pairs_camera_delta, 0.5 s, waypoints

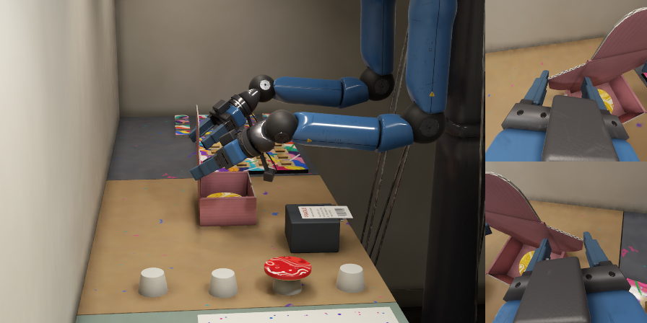R -111 -59 2081, -74 63 -24, -50 -26 83, 66. L -91 16 1847, -80 42 43, 35 -27 90, 66. Base. Camera 717, 0 -96 -30

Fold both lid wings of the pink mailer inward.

R: position x=+18 y=+1 z=-4 rotation rx=-0.1 ry=+0.6 rz=-0.2 grip=-14 | L: position x=+18 y=-2 z=+6 rotation rx=+0.1 ry=-0.6 rz=-0.5 grip=-14 | base forward=+0 left=+0 turn_left=+0.0
